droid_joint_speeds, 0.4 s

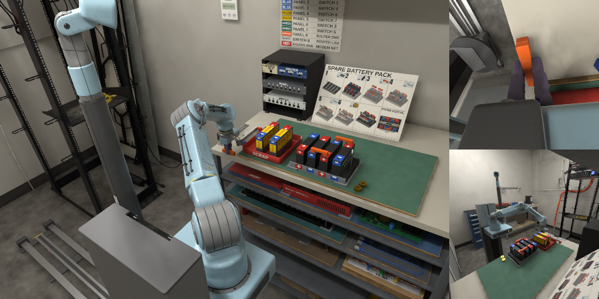R joints -54 67 -41 67 24 71 -99, 593 379 15, 0 0 -100, 100 0 0, 11. Torso joints 581. Base. Camera -372 -425 836, 64 55 -54, 60 -79 -9

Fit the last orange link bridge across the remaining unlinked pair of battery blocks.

[0.01, -0.15, -0.01, 0.02, -0.14, 0.13, -0.03, 1.00, 0.000, 0.000, 0.000, 0.000]
